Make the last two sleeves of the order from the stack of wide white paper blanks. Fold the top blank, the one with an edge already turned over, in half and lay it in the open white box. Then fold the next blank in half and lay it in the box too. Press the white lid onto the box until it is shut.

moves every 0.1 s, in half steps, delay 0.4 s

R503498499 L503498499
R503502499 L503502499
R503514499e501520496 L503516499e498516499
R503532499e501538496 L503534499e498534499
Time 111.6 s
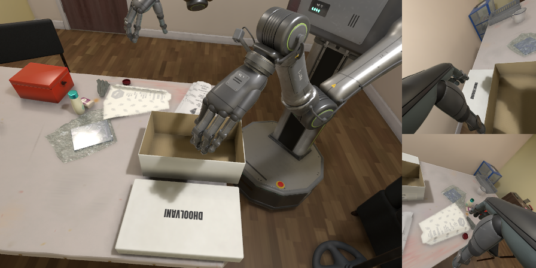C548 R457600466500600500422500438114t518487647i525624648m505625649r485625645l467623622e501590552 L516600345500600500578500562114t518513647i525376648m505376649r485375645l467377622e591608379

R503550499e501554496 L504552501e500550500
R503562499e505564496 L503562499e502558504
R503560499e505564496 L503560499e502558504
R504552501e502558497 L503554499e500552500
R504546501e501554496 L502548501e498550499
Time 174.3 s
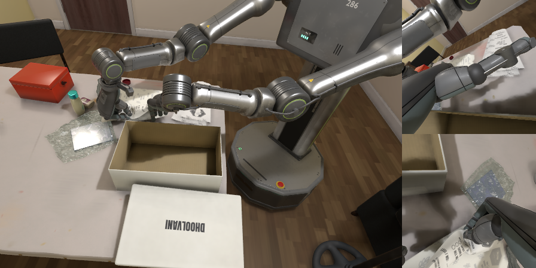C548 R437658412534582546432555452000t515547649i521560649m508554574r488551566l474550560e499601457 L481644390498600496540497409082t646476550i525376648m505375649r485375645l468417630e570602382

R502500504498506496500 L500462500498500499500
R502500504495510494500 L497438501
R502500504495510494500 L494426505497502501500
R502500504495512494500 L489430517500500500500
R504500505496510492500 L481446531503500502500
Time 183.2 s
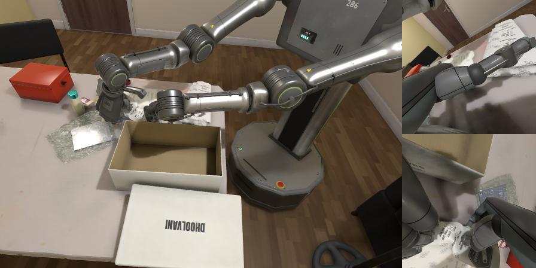C548 R437654412510573567451563440010t518536648i518576649m508552588r488548579l474546571e502599451 L475659399495600502540503408083t646476550i525375648m505374649r485375645l468417630e566596385

R497462486
R500470490
hold
hold
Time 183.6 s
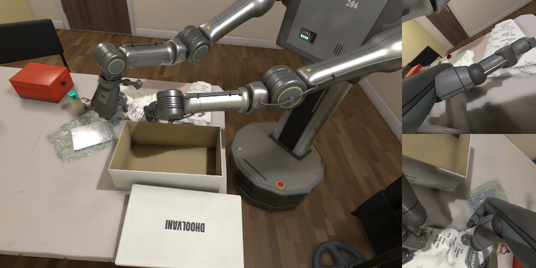C548 R434652408512585551449549429010t518536648i518576649m508552588r488548579l474546571e499602457 L475659400495600501540503408083t646476550i525375648m505374649r485375645l468417630e566596385

hold
hold
hold
hold
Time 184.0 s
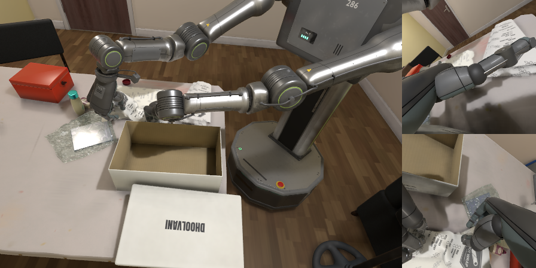C548 R433647406512587549449547428010t518536648i518576649m508552588r488548579l474546571e498599457 L475659399495600501540503408083t646476550i525375648m505374649r485375645l468417630e566595385

hold
R503498499
R503486499497502501500
R504466501493502503500
R502440504488502507500
R504418505483504508500
R501410513479504510500
R499410523474502509500
R494424542472496510500
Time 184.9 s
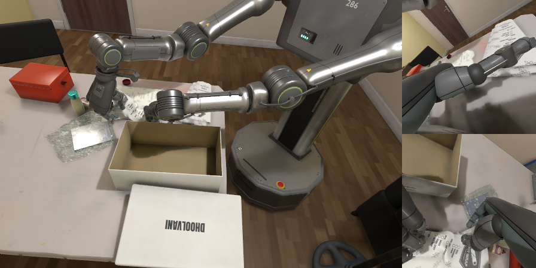C548 R433645406512587547448546428010t518536648i518576649m508552588r488548579l474546571e498599457 L475659399495600501540503408083t646476550i525375648m505374649r485375645l468417630e566595385

R491442559468490508500
R487460576464486507500
R484472588461482507500
R482478594461480507500
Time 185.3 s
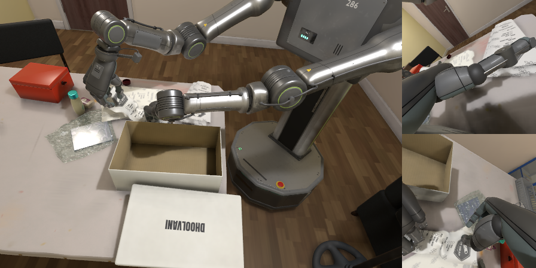C548 R432631407507593536445534424010t518536648i518576649m508552588r488548579l474546571e496602465 L475659399495600502540503408083t646476550i525375648m505374649r485375645l468417630e566595385

R483480597461480507500
R481480599461482507500
R480482597460482509500
R482484591461482507500
